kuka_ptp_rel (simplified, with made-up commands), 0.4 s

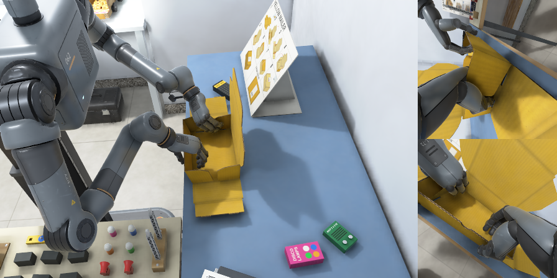R joints 6 37 -68 123 -17 -77 75, 370 -37 51, 1 3 -100, 100 5 1, 34, tips 17 19 124, 26 69 125, 6 69 124, -15 69 121. L joints -6 47 -40 118 40 -28 -65, 458 130 22, 64 -2 -77, 2 100 -1, 0, tips 17 -39 123, 24 -54 124, 6 -51 124, -13 -50 120. Torso joints 759. Base. Camera 456 -792 932, -2 69 -72, 100 -5 -8

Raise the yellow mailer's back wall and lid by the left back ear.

R: PTP_REL {A1 3.04, A2 3.73, A3 2.36, A4 8.20, A5 8.80, A6 -3.40, A7 -7.52}
R: GRIP(56.3)
R: SET_thumb({thumb_x 0.0, thumb_y -12.4, thumb_z 0.3})
R: SET_index({index_x 1.4, index_y 14.2, index_z 0.0})
R: SET_middle({middle_x 0.0, middle_y 14.2, middle_z 0.0})
R: SET_ring({ring_x -0.9, ring_y 13.1, ring_z 0.1})
L: PTP_REL {A1 0.04, A2 -0.05, A3 -0.04, A4 -0.08, A5 -0.01, A6 0.02, A7 -0.02}
L: GRIP(0.1)
